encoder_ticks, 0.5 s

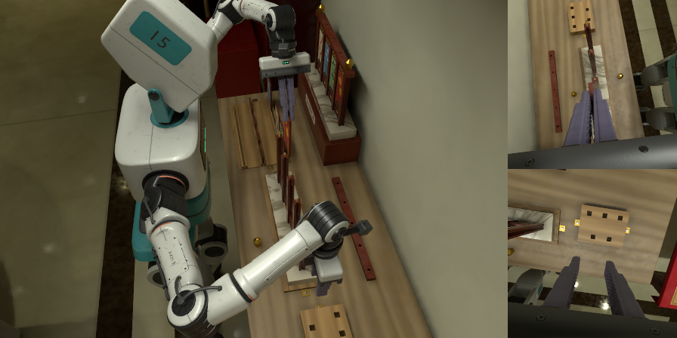R joints 128 73 -108 99 -75 107 23, 401 -421 1096, 0 1 -100, 6 -100 -1, 40. L joints 126 32 -88 96 -49 82 -16, 389 16 1225, 2 -43 -90, -100 -6 0, 5. Torso joints 376. Base. Camera 261 -856 2029, 1 65 -76, 99 -9 -6
3509,2884,823,3180,1189,3266,2310,40,3486,2411,1046,3142,1495,2983,1862,5,376,0,0,2048

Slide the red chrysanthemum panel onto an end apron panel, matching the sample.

3512,2901,819,3141,1162,3279,2252,40,3487,2166,1035,2976,1479,2919,1917,0,375,0,0,2048
